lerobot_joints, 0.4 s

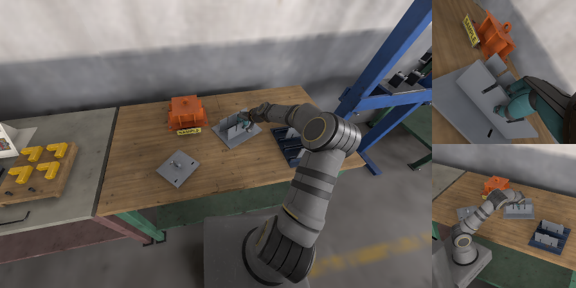R joints 35 47 35 90 9 16 -60, 611 -7 65, 12 -4 -99, 83 55 8, 5, tips 14 30 105, 21 47 106, 5 47 105. Torso joints 581. Base. Camera 15 155 696, 61 -3 -79, -5 -100 0
{"j1.pos": 34.7, "j2.pos": 47.3, "j3.pos": 35.0, "j4.pos": 90.3, "j5.pos": 9.4, "j6.pos": 15.6, "j7.pos": -60.4, "grip.pos": 6, "thumb_x.pos": 13.7, "thumb_y.pos": 29.8, "thumb_z.pos": 104.8, "index_x.pos": 20.8, "index_y.pos": 47.0, "index_z.pos": 105.8, "middle_x.pos": 5.0, "middle_y.pos": 46.9, "middle_z.pos": 105.5, "t1.pos": 580.9, "forward.pos": 0.0, "left.pos": 0.0, "turn_left.pos": 0.0}

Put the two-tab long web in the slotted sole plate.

{"j1.pos": 34.7, "j2.pos": 47.1, "j3.pos": 35.0, "j4.pos": 90.6, "j5.pos": 9.4, "j6.pos": 15.5, "j7.pos": -60.3, "grip.pos": 19, "thumb_x.pos": 12.7, "thumb_y.pos": 24.7, "thumb_z.pos": 104.8, "index_x.pos": 20.8, "index_y.pos": 52.8, "index_z.pos": 105.9, "middle_x.pos": 5.0, "middle_y.pos": 52.8, "middle_z.pos": 105.4, "t1.pos": 580.9, "forward.pos": 0.1, "left.pos": 0.1, "turn_left.pos": 0.0}
